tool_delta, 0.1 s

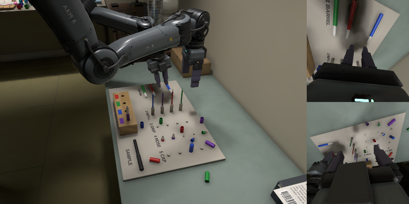R 140 426 730, 0 100 0, 20 0 -98, 94. L 43 542 874, 17 99 -4, 92 -14 37, 27. Base. Camera 1409, 0 60 80, 100 0 0

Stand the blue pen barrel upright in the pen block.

R500500500500500500500 L527538519510523511500 B500500500
